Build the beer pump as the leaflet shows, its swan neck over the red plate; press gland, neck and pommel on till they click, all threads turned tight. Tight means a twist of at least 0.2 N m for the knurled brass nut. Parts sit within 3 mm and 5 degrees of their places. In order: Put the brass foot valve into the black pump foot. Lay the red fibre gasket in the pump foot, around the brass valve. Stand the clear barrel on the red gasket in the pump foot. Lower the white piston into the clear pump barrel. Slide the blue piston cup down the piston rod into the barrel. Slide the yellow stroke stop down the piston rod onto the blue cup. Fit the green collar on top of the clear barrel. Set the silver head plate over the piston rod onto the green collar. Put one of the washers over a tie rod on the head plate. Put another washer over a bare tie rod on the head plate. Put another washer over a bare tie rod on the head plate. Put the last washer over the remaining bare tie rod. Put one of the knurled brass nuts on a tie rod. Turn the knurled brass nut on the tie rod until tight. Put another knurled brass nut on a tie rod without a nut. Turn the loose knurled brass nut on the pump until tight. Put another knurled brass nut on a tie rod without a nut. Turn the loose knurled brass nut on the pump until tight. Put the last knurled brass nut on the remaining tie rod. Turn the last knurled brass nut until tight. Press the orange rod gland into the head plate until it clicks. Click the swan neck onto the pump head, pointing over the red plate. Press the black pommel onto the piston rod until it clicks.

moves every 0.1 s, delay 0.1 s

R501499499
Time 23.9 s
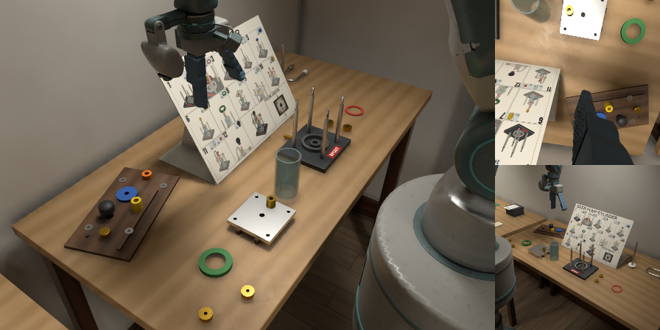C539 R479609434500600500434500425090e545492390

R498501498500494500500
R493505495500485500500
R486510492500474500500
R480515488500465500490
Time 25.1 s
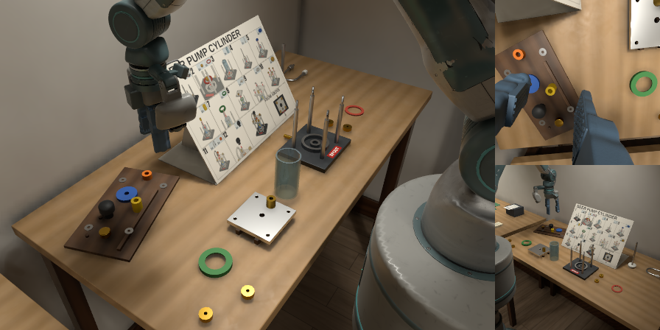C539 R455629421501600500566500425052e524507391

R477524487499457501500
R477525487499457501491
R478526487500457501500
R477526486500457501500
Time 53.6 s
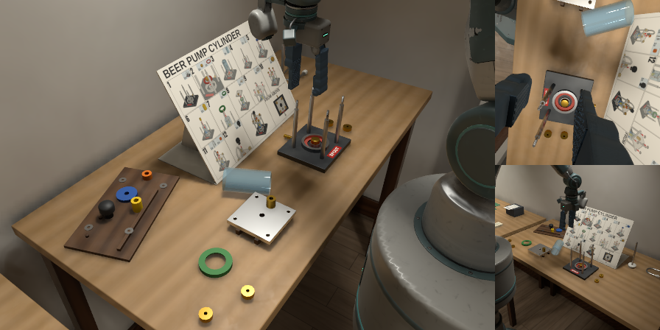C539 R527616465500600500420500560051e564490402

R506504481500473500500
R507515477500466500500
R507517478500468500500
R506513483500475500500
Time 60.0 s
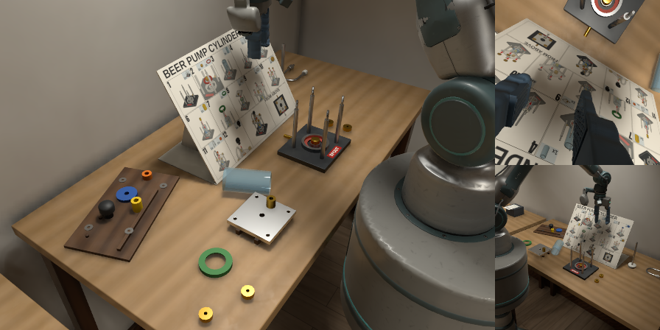C539 R501616499500600501460501409051e547501430

R466501454500519500500
R465502455499519500500
R465502455499520501500
R464502456499520501500
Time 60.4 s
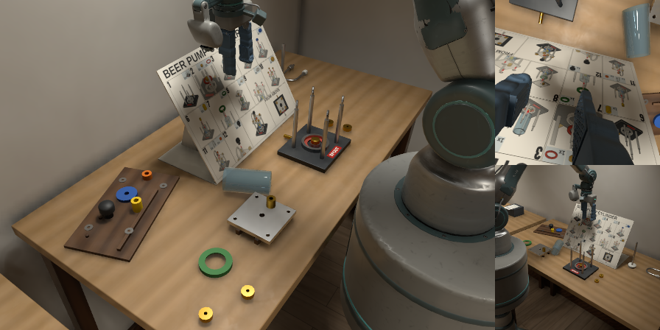C539 R487617480501600501435501424051e541499422

R464502457500520501500
R463503458500520501500
R463504458500520501500
R463508460499519501500
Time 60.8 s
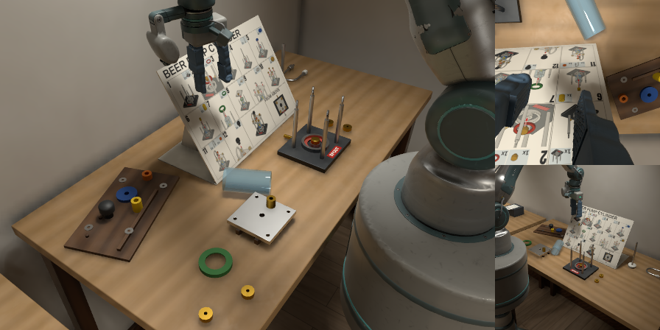C539 R471618462500600501416501446051e534500415

R463513461499519500500
R463518463499518500500
R463522464500518501500
R463523466500518501500
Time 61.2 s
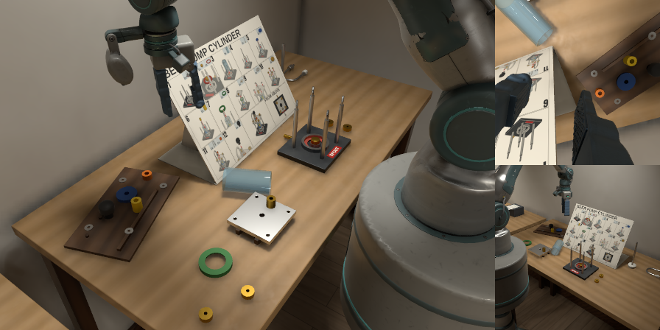C539 R455625446501600500405501470051e522506410

R464522466500518501500
R464522468500517501500
R465521469500516501500
R471518475500514501500
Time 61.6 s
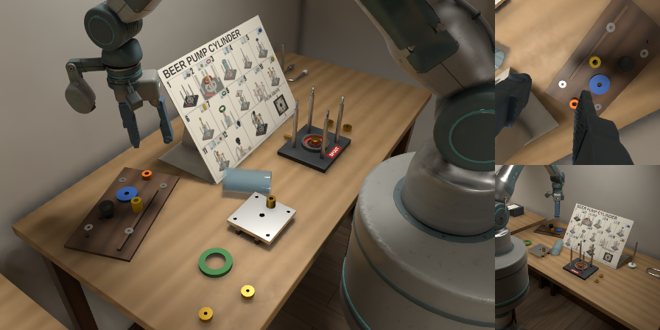C539 R440635432501600501400501496051e510516405

R479512482500510501500
R490505491500505502500
hold
R502499500499500501500
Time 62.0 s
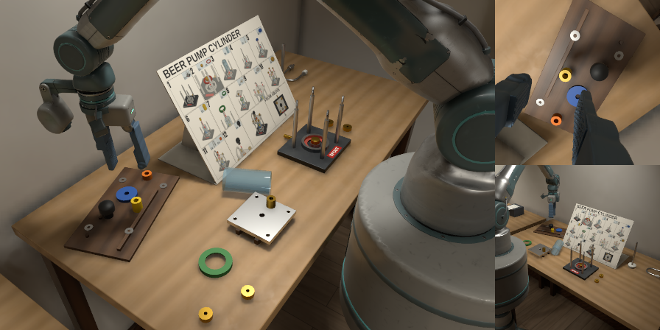C539 R432640425501600501400501508051e506520403

hold
R501499501
R502497500
R508488500
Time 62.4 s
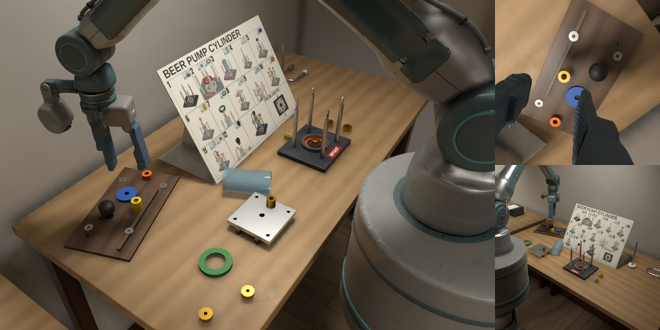C539 R432640425500600500400500508051e506520403

R514478500
R522466500
R528460499
R531456499
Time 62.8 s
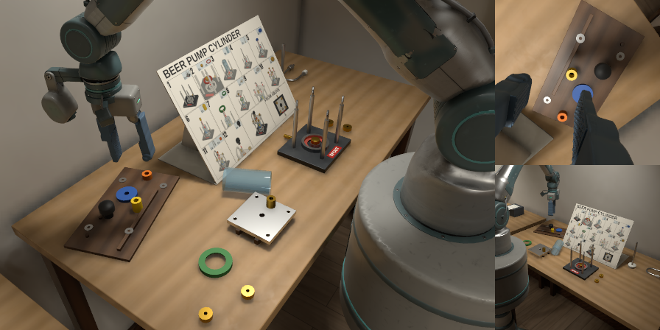C539 R438630425500600500400500508051e515509401

R532456500
R533457500
R533460500
R528468499
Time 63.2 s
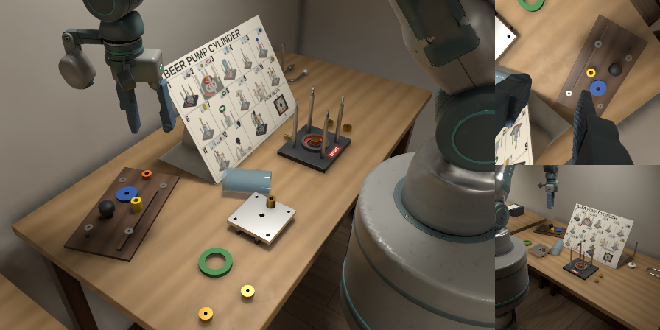C539 R451612425499600500400499508051e530496398

R522477500
R512488500
hold
hold
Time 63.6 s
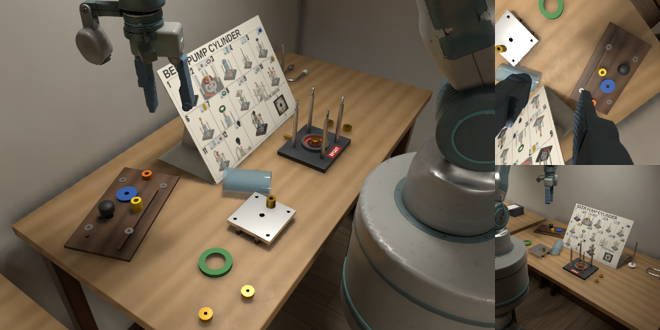C539 R458605425499600500400499508051e536493397

hold
hold
hold
R502498501
R503498502
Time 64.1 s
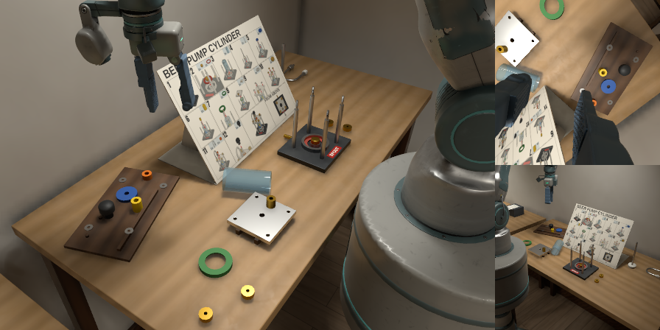C539 R458605425500600500400500508051e536493397

hold
hold
hold
R502500500
R502504500e498506501
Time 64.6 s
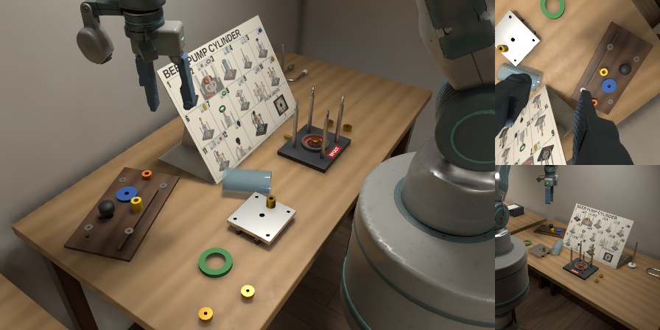C539 R458605425500600500400500508051e536493397

R502510500e498513501
R501517500e498520501
R501523500e497523501
R501525500e496524502
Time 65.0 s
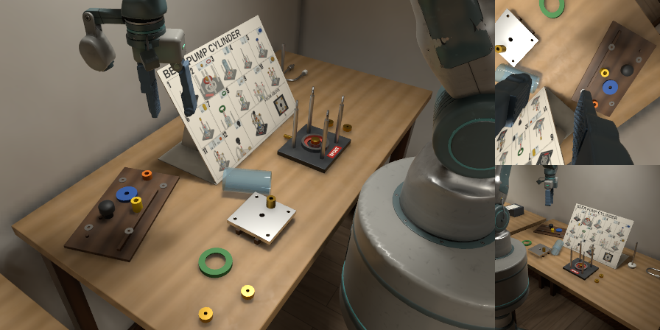C539 R458611425500600500400500508051e536500397

R502523500e497523501
R502520500e498522501
R502518500e499521501
R501518500e499521501
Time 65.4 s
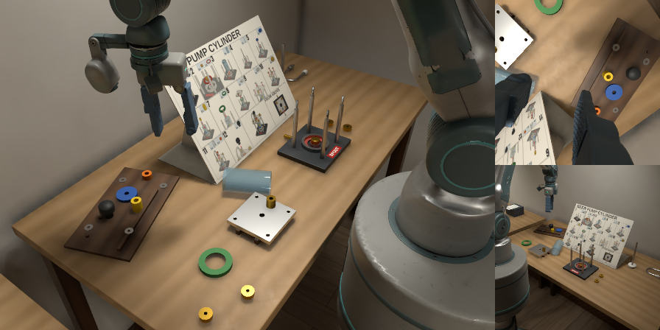C539 R459621425500600500400500508051e535508397

R501518500e498522501
R501519500e498522501
R501519500e498522501
R502519500e498522501
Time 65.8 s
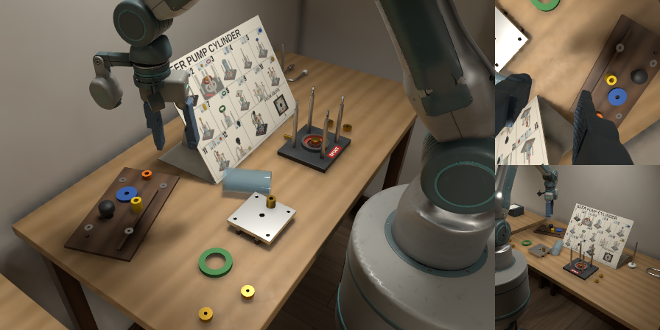C539 R458629425500600500400500508051e535517397

R502519500e499522501
R502519500e499522501
R501516500e500521500
R501509500e501517500
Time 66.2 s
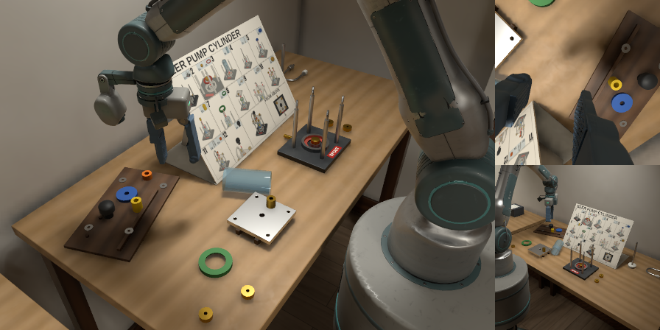C539 R459638425500600500400500508051e536526397

hold
hold
hold
hold
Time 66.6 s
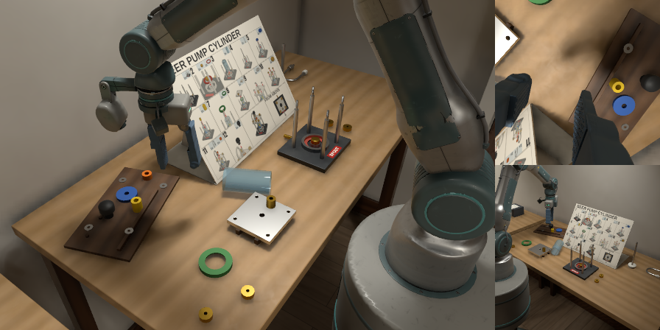C539 R458639425500600500400500508051e536528397

hold
R503500500
hold
R503500501
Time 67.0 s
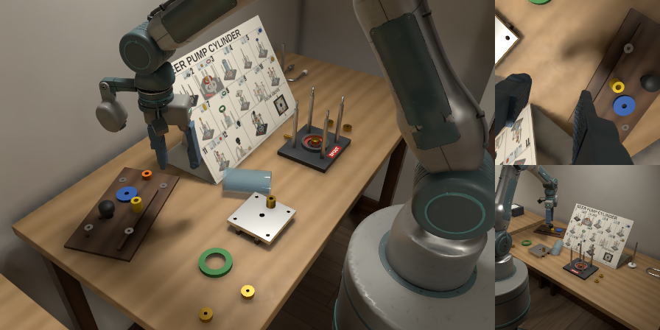C539 R459640425500600500400500508051e536528397

hold
hold
hold
R504492507500498500500
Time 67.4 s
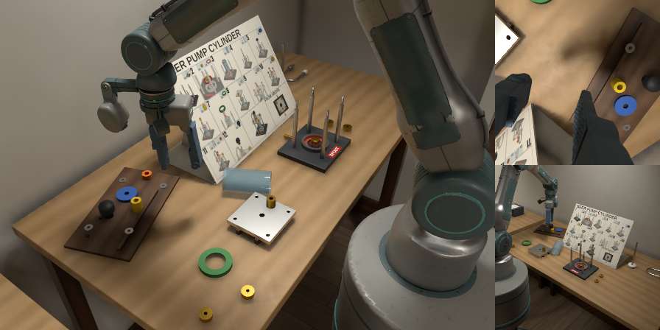C539 R459640425500600500400500508051e536528397

R506485517500495500500
R509478528500492500500
R511475535500490500500
R512475539500489500500
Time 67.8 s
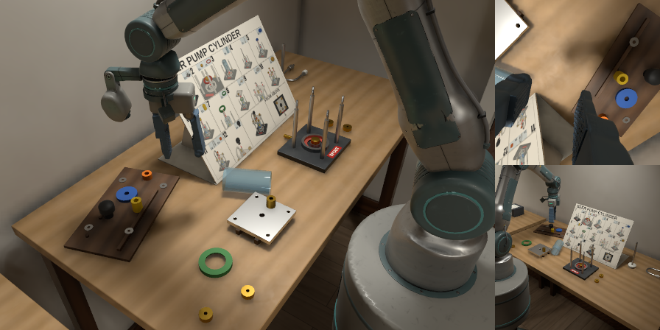C539 R461634434500600500400500499051e540526400

R512479539500489500500
R511485533500490500500
R508490525501493500500
R505494513501496500500
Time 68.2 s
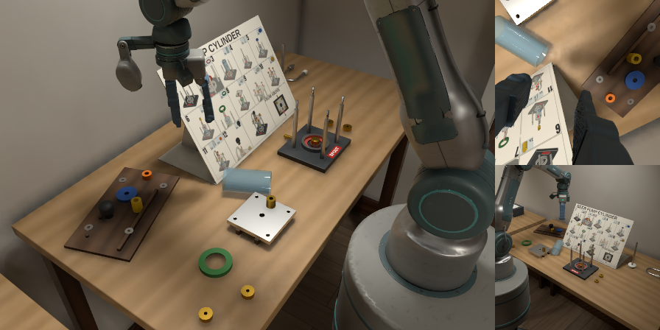C539 R466626449500600500401500484051e542526405

hold
hold
hold
hold
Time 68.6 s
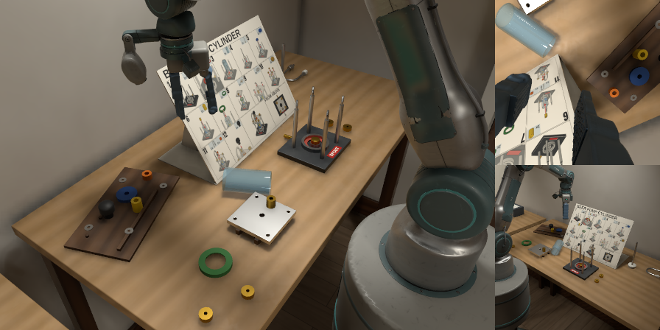C539 R466625451500600500402500482051e542526405

hold
R500499499
hold
hold
R501499500
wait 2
B501495500
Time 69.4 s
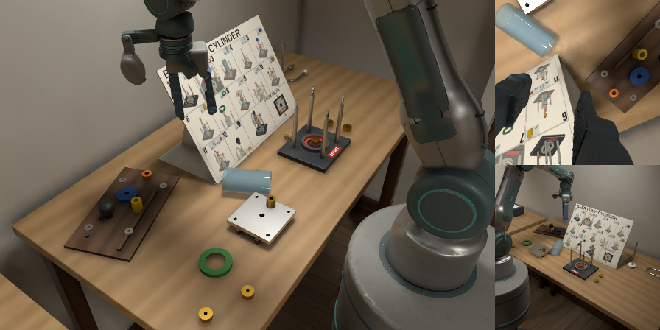C539 R466625451500600500402500482051e542527405

B502486500
B503476500
B504466500
B505457500
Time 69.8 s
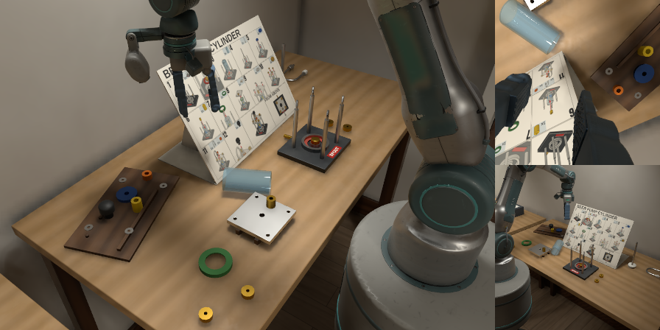C539 R470625456500600500402500482051e547527413

B506449500
B507442500
B508437500
B508433500
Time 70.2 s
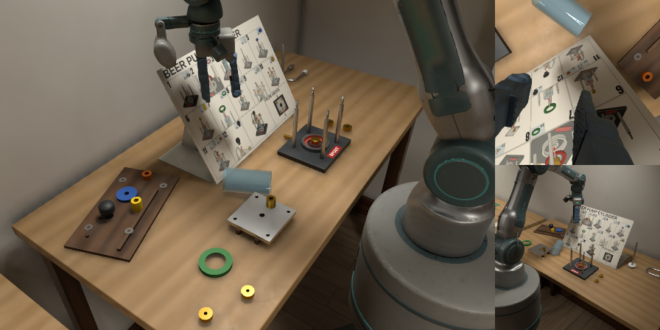C539 R482625475500600500402500482051e561527432

B508430500
B509429500
B509430500
B508432500
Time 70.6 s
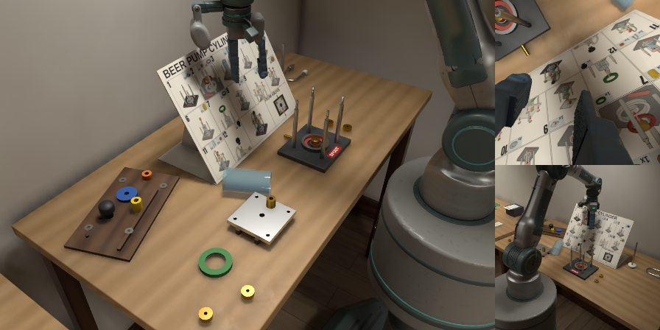C539 R499625499500600500402500482051e577527456

R501499499 B508436500
B507441499
B507447499
B506454500
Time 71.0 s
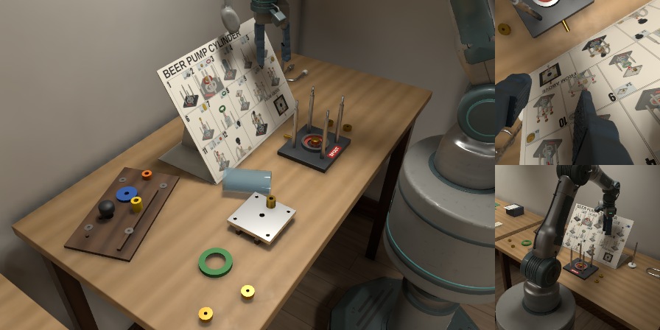C539 R514626521500600500402500482051e592527477

B505463500
B503473500
B502483500
hold
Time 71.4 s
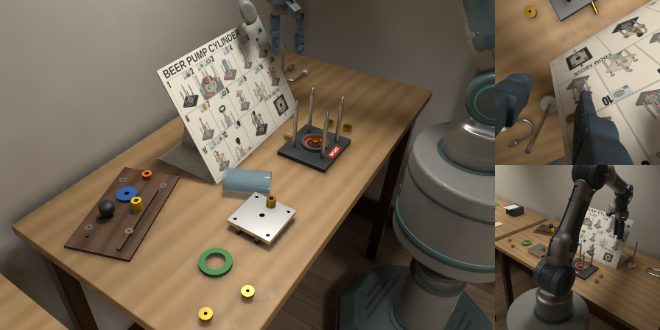C539 R523625533500600500402500482051e599527487

hold
hold
hold
hold
